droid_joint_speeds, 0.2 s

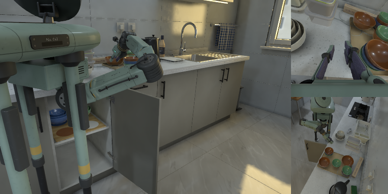R joints 73 109 -65 114 -52 49 -26, 714 100 941, 43 69 -58, 90 -39 19, 30. Torso joints 433. Base. Camera -393 -631 1150, 86 39 -34, 42 -91 2

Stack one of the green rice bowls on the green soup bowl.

[-0.66, 0.07, -0.09, -0.56, -0.73, 0.17, 0.57, 0.75, -0.001, 0.000, 0.000, 0.00]
